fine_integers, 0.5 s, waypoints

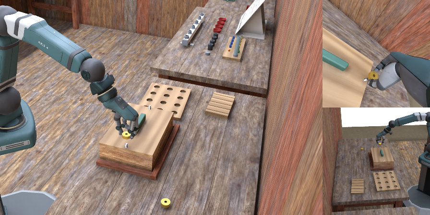R 388 -431 141, 0 0 -100, 58 -81 0, 14, tips 15 27 124, 16 66 125, 6 45 63. Base. Camera 16 -1313 858, 41 73 -54, 89 -46 6
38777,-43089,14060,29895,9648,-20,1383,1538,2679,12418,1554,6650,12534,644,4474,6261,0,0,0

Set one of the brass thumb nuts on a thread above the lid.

38840,-43161,13350,29893,9643,-27,1,1599,3569,12219,1657,5774,12325,644,4476,6252,2,0,0
